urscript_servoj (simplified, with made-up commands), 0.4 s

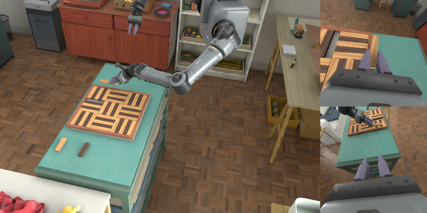R joints 52 80 -62 94 -46 38 -137, 499 -368 217, 30 76 -57, 93 -36 0, 29. L joints 55 27 -81 83 -16 -34 -101, 654 18 89, 70 -37 -61, -45 -89 3, 22. Torso joints 467. Base. Camera 611 1545 1234, -13 -73 -67, -99 14 4
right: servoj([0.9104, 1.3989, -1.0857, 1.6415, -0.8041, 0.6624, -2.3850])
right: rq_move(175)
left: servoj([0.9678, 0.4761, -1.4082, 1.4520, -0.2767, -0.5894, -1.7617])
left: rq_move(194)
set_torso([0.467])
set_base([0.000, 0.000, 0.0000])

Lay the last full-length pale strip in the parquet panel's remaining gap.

right: servoj([0.9110, 1.3988, -1.0856, 1.6410, -0.8053, 0.6623, -2.3855])
left: servoj([0.9829, 0.5539, -1.3495, 1.3334, -0.3556, -0.4281, -1.7165])
left: rq_move(211)
set_base([0.000, 0.000, 0.0001])
